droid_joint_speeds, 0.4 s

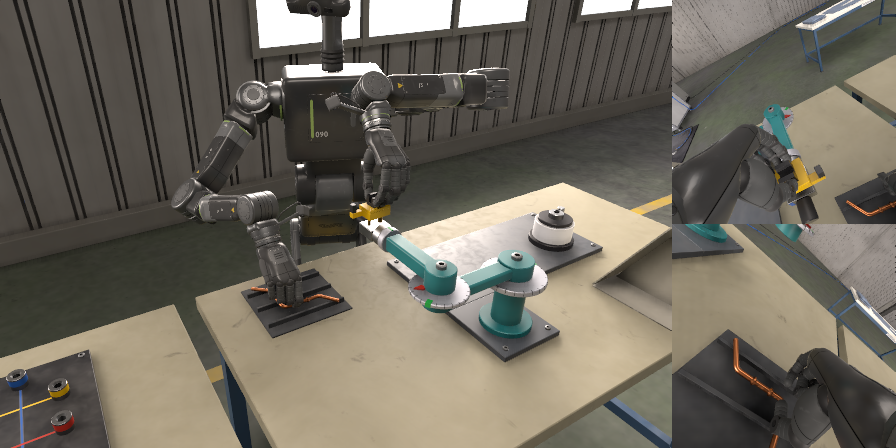R joints 42 33 -40 99 41 -74 16, 533 -159 32, 0 0 -100, 91 41 0, 9, tips 17 30 107, 18 65 108, 6 43 75, -10 40 66, -22 39 59. L joints 108 22 -90 99 67 -90 106, 522 29 275, 10 -20 -97, -91 -42 -1, 21, tips 16 -29 124, 21 -65 125, 5 -66 125, -12 -61 122, -28 -63 109. Torso joints 316. Base. Camera 1459 -149 731, -87 9 -48, 11 99 -1

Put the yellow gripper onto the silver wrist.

[0.00, 0.00, -0.01, 0.00, 0.00, 0.00, 0.01, 0.90, 0.000, 0.000, 0.000, 0.000, 0.000, 0.000, 0.000, 0.000, 0.000, 0.000, 0.000, 0.000, 0.000, 0.000, 0.000, 0.00, 0.00, 0.00, 0.00, 0.00, 0.00, 0.00, 0.93, 0.000, 0.000, 0.000, 0.000, 0.000, 0.000, 0.000, 0.000, 0.000, 0.000, 0.000, 0.000, 0.000, 0.000, 0.000, 0.000, 0.000, 0.000, 0.000]
